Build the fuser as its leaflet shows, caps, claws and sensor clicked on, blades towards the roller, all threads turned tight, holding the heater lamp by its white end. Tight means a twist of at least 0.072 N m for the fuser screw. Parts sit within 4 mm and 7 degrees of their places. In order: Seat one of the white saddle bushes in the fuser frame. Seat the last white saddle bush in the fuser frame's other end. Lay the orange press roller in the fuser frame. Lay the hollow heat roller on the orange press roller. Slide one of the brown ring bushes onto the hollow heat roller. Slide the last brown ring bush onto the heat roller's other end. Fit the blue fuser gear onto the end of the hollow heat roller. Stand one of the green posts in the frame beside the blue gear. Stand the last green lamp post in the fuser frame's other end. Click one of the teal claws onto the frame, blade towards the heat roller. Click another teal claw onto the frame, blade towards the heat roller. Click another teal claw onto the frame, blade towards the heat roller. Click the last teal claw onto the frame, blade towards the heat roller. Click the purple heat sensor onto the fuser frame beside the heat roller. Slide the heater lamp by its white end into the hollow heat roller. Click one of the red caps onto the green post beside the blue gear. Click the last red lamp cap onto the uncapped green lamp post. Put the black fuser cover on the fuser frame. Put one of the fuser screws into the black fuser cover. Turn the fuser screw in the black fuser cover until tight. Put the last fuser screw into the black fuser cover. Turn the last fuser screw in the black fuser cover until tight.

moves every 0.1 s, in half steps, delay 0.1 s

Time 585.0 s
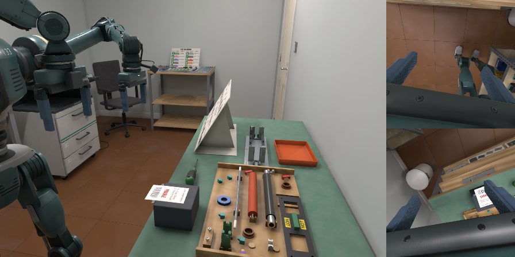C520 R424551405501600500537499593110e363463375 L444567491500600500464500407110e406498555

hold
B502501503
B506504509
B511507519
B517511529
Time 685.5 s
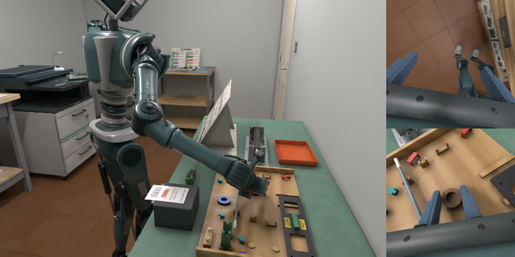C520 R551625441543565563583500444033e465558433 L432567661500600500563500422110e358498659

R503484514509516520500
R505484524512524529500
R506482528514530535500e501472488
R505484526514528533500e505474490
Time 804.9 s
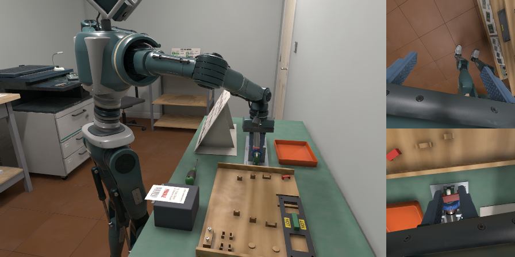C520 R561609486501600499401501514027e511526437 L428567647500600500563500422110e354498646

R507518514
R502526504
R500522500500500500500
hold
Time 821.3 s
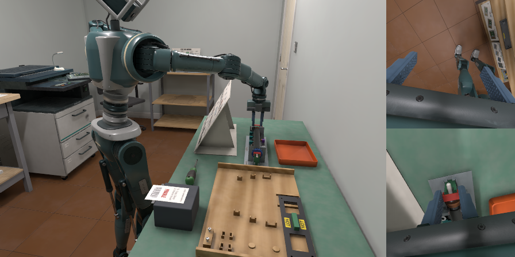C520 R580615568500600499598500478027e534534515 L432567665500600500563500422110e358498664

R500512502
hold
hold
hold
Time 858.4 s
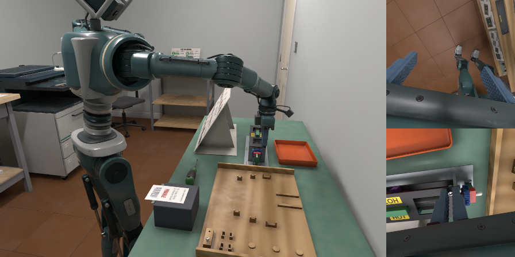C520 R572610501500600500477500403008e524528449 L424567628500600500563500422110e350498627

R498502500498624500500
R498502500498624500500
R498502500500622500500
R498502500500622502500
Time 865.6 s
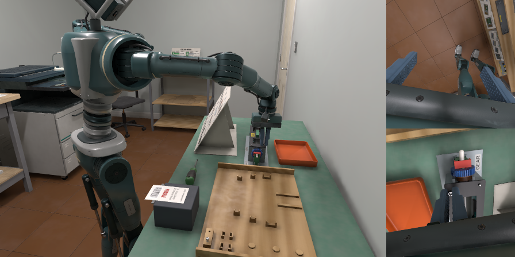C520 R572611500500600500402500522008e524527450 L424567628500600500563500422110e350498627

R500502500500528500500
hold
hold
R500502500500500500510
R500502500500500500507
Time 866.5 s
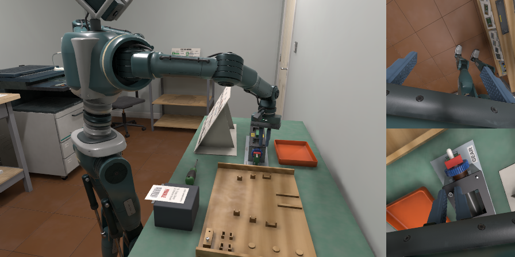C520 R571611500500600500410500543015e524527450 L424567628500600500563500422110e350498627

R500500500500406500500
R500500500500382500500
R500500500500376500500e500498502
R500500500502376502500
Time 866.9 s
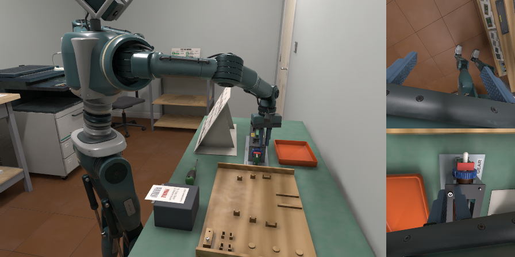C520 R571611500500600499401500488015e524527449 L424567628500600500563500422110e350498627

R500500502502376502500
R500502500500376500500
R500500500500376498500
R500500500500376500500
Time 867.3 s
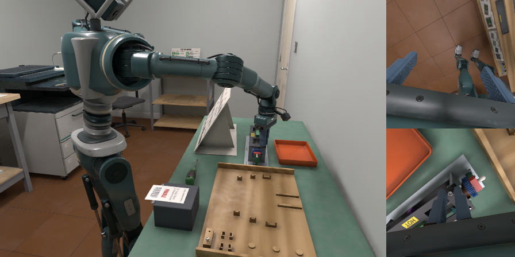C520 R571611500499600500447499415015e524528450 L424567628500600500563500422110e350498627

R500500500502376500500e500498500
R500500500502378500500
R500500500500378500500
R500500500500376500500
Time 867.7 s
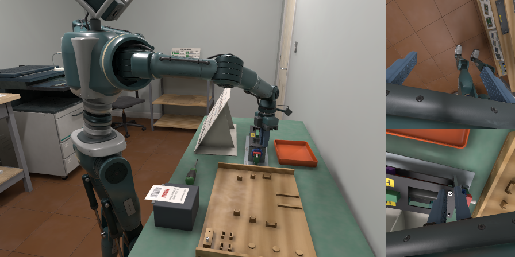C520 R571611500500600500533500405015e524528449 L424567628500600500563500422110e350498627

R500500500500376500500
R500500500502376500500
R500500500502376500500e500498500
R500500500500376500500
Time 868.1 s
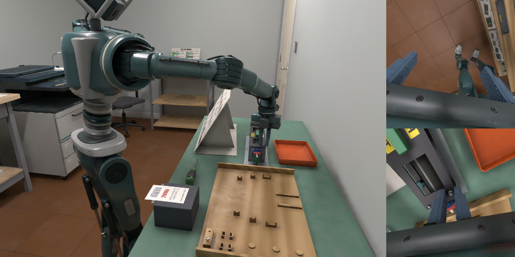C520 R571611500500600500594500466015e524529449 L424567628500600500563500422110e350498627

R500500502500376500500
R500500500500378500500
R502500498500378500500
R500500500500376500500
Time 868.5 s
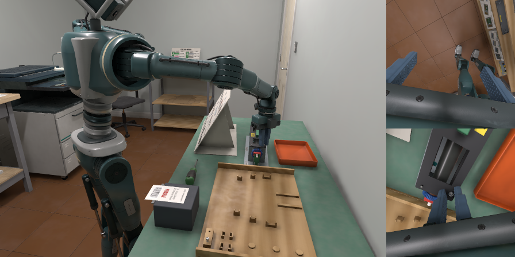C520 R571611501500600500585500552015e524529449 L424567628500600500563500422110e350498627

R500500500500376500500e500498502
R500500500500376502500
R500500500502376502500
R500500500502376500500
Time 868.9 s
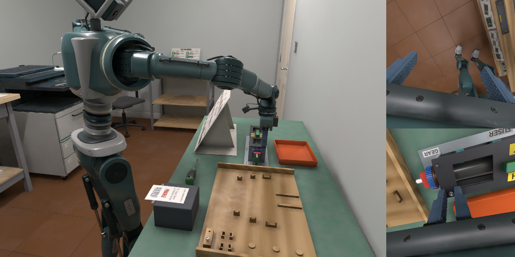C520 R571611500500600499513501599015e524529449 L424567628500600500563500422110e350498627

R500500500500386500486
R500500500500426500500
hold
hold
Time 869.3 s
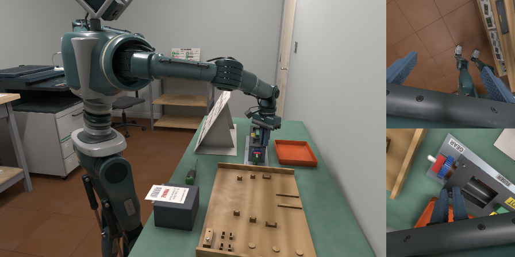C520 R571611500499600500442500581009e524530449 L424567628500600500563500422110e350498627

R500500500500508500500
R500500500500550500500e500492500
R500500500500594500500
R500500500498618500500
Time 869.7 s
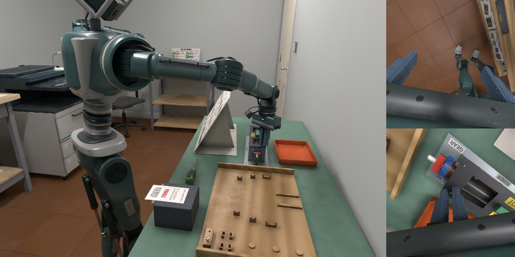C520 R571611500499600500452500587008e524530449 L424567628500600500563500422110e350498627

R500500500498624500500
R500500500498624500500
R500500498500624500500
R500500498500622500500e500494502
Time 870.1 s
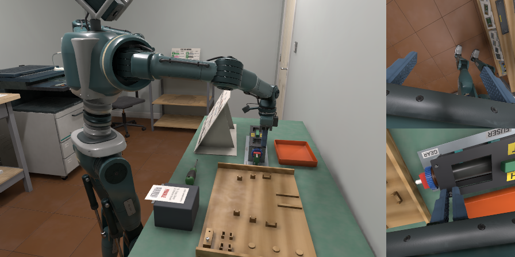C520 R571611501499600500536501593008e524530449 L424567628500600500563500422110e350498627

R500500498500622500500
R500500498498624500500
R500500498498624500500
R500500498498624500500
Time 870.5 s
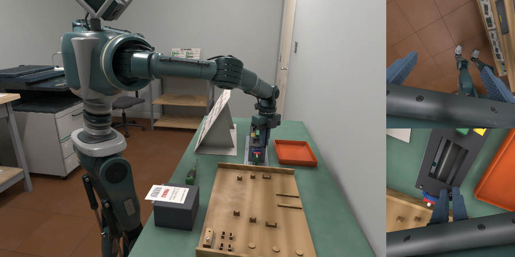C520 R572611501500600500595500531008e524529449 L424567628500600500563500422110e350498627

R500500498498624500500e500494502
R500500498498624500500
R498502498498624500500
R498502498500624500500
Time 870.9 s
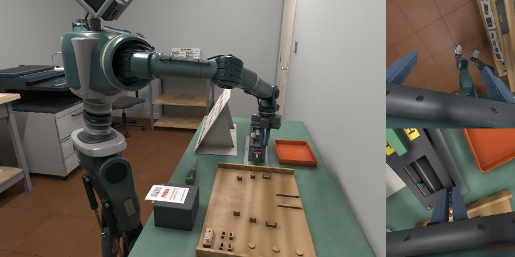C520 R572611501500600500584500446008e524528449 L424567628500600500563500422110e350498627

R498502498500624500500
R498502498498624502500e502494506
R498502498498622502500
R498502498498622500500
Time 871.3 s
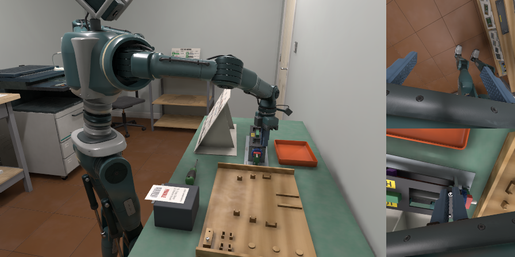C520 R572611501500600500510500400008e524528449 L424567628500600500563500422110e350498627

R498502498500624500500
R498502498500624500500
R498502500500624502500e502494506
R498502500498624502500
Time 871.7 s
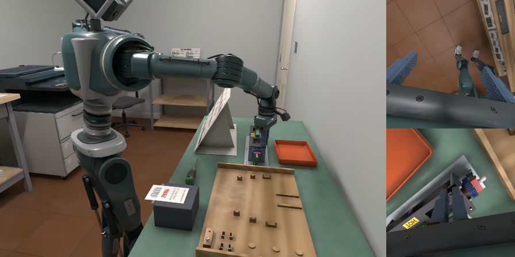C520 R572611500500600500429500429008e524528449 L424567628500600500563500422110e350498627

R498502500498624502500
R498502500498624500500
R498502500500616500500
R498502500500574500500
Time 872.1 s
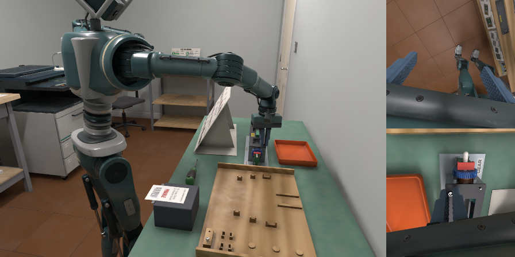C520 R572611500500600499401500511008e525527450 L424567628500600500563500422110e350498627

hold
hold
hold
R500502500500500502510
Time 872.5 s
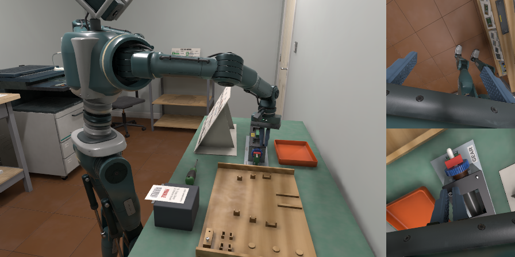C520 R572611500500600500410500543008e524527450 L424567628500600500563500422110e350498627

R500502500500500502507
hold
hold
R500500500500472500500
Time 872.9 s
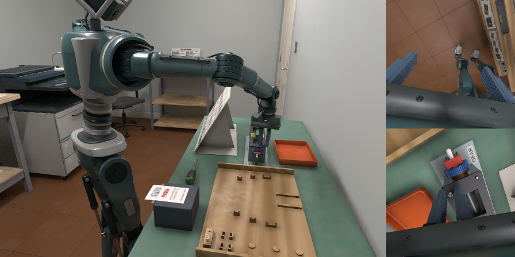C520 R571611500499600500410499543015e525527450 L424567628500600500563500422110e350498627

R500500500500426500500
R500500500502390500500e500500498
R500500500502378500500
R500500500502376500500
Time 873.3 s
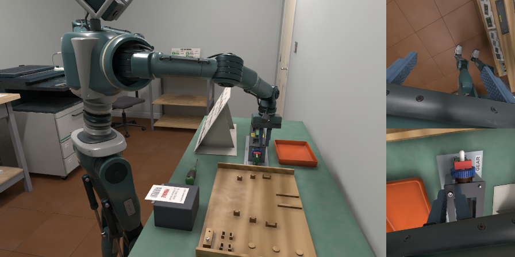C520 R571611500499600500400499499015e525527450 L424567628500600500563500422110e350498627

R500500500500376500500
R500500500500376498500e500498500
R500500502502376500500
R500500500502376500500
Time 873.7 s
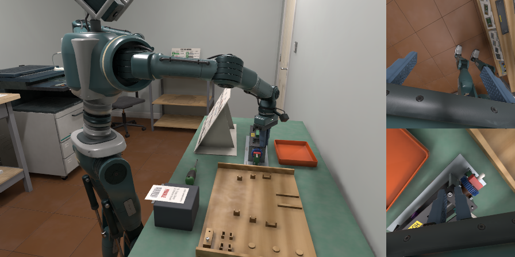C520 R571611500500600499438499422015e524528450 L424566628500600500563500422110e350498627

R500500500500376500500
R500498500500378500500
R500500502500378500500
R500502500502376500500e500498500
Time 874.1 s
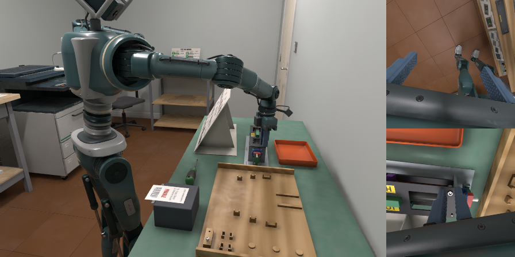C520 R571611501499600500522500402015e524528449 L424567628500600500563500422110e350498627

R500500500502376500500
R500498500502376500500
R500500500500376500500
R500502500500376500500
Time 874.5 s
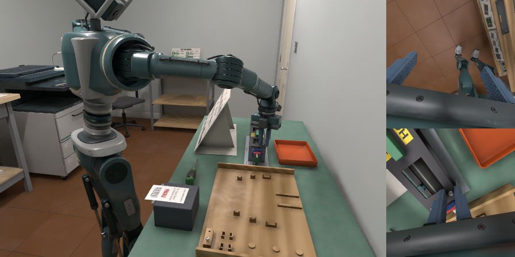C520 R571611501500600500590500456015e524529449 L424567628500600500563500422110e350498627

R500500500500376500500
R500500500500378500500e500498500
R500500500502378500500
R502500500502376500500
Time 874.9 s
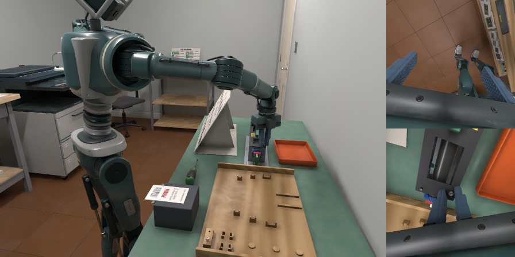C520 R571611500500600499591501542015e524529449 L424567628500600500563500422110e350498627

R500500500500376500500
R500500500500376500500
R500500500500376500500e500496502
R500500498500376500500
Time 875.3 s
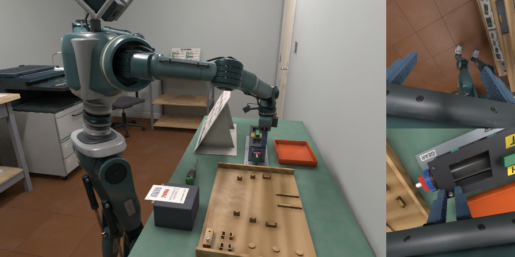C520 R571611501500600500524500597015e524530449 L424566628500600500563500422110e350498627

R500500500500376500500
R500500500500404500485
R500500500500450500500
R500500500
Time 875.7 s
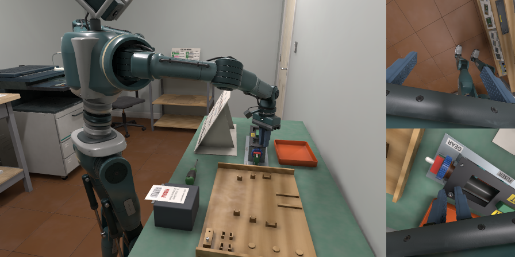C520 R571611500500600500445500583013e524530449 L424567628500600500563500422110e350498627

hold
R500500500500528500500
R500500500500576500500
R500500500500610500500
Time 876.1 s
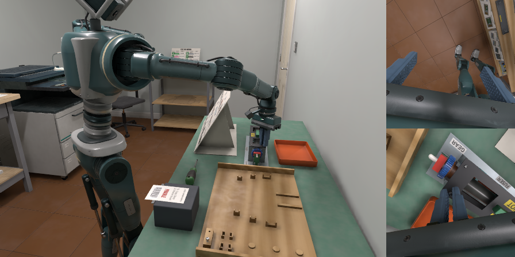C520 R571611500500600500445500584008e524530449 L424567628500600500563500422110e350498627

R500500500500622500500e500494500
R500500500500622500500
R500500500500624500500
R500502498500624500500
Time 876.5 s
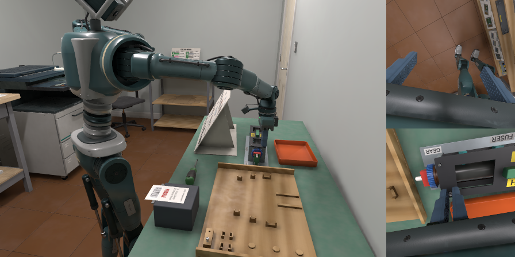C520 R571611501500600500525500597008e524529449 L424567628500600500563500422110e350498627

R500502498500624500500
R500502498500622500500e502494504
R500502498498624502500
R500502498498624502500
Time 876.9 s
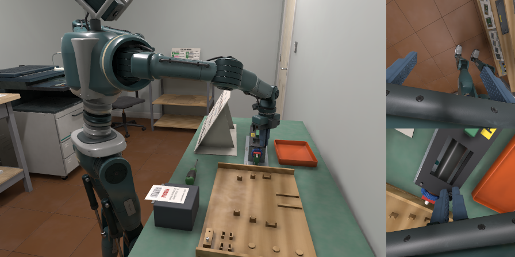C520 R572611501500600500591500542008e524529449 L424567628500600500563500422110e350498627

R500502498498624500500
R500502498498622500500
R498502498500624500500
R498502498500624500500e500492500
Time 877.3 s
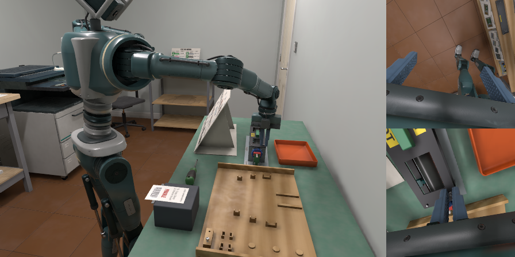C520 R572611501499600500590500455008e524529449 L424567628500600500563500422110e350498627

R498502498498624500500
R498502498498622502500
R498502498498622502500
R498502498498624500500
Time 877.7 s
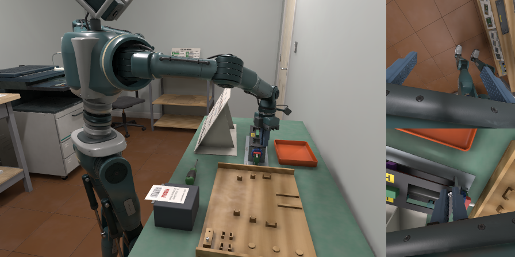C520 R572611501500600500521500402008e524528449 L424567628500600500563500422110e350498627

R498502498498624500500
R498502498500624500500e500494504
R498502500500624502500
R498502500500624502500
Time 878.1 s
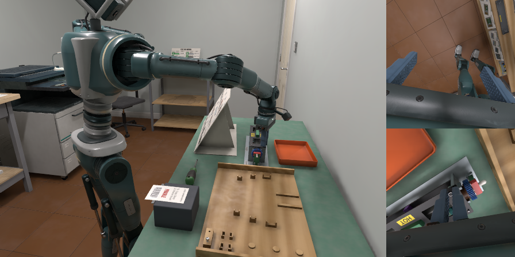C520 R572611500500600500437500422008e524528449 L424567628500600500563500422110e350498627

R498502500498624502500
R498502500498622500500
R498502500498622500500
R498502500500596500500e500494502
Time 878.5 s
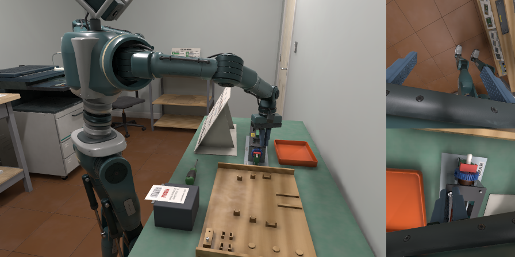C520 R572611500500600499400500500008e524527450 L424567628500600500563500422110e350498627

R500502500500550502500
hold
R500502500500502500500
hold
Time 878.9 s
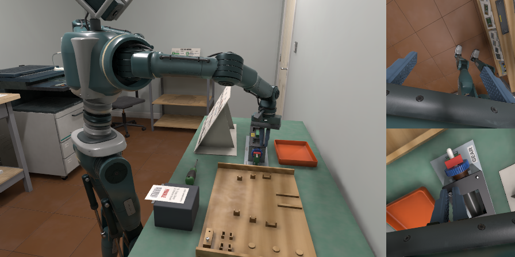C520 R572611500499600499410500543008e525527450 L424567628500600500563500422110e350498627

hold
hold
R500502500500498500510
R500502500500498500507
hold
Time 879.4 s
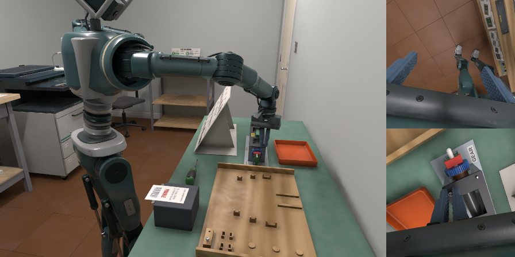C520 R572611500500600499410500543009e525526450 L424567628500600500563500422110e350498627

hold
R502502498500474500500
R502502498502426500500
R500502500502390500500
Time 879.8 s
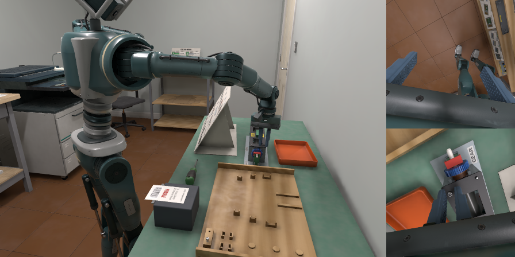C520 R571611500500600499407500537015e525527450 L424567628500600500563500422110e350498627

R500502502500376500500
R500502502500374500500
R500502502500376500500e500500502
R500502502502376500500
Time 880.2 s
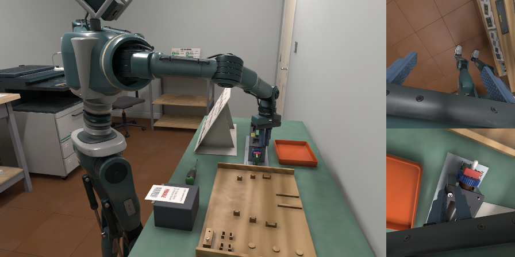C520 R571611500500600499410499456015e524528450 L424567628500600500563500422110e350498627

R500502502502376500500
R500502502500376500500
R502502500500376500500
R502502500500376500500e500498502
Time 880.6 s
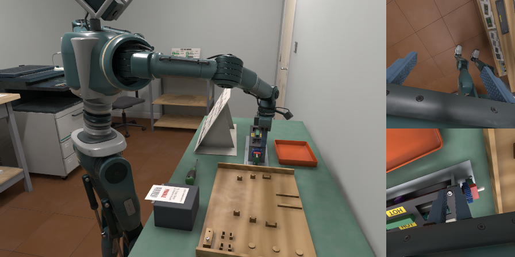C520 R571611500500600500478500403015e524528449 L424567628500600500563500422110e350498627

R500502500500376500500
R498502500500376500500
R500502500500376502500
R500502498500376502500
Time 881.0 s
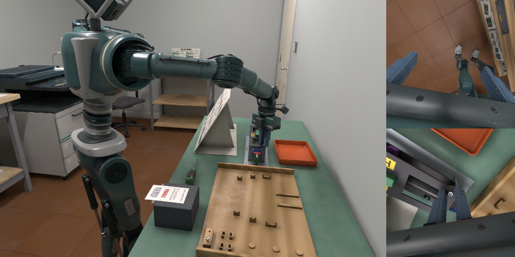C520 R572611501500600500562500421015e524528449 L424567628500600500563500422110e350498627

R500502500502376500500
R500502500502376500500e500498498
R500502502500376500500
R500502502500376500500
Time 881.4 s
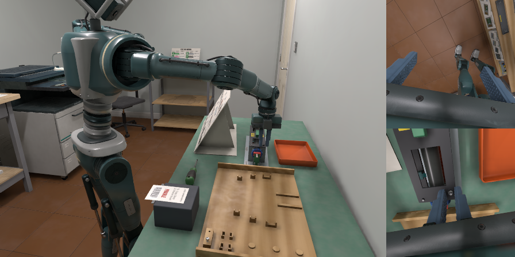C520 R571611500500600500600500499015e524529449 L424567628500600500563500422110e350498627

R500502502500378500500
R500502500502376502500
R498502500500376502500
R500502500500376500500e500496502
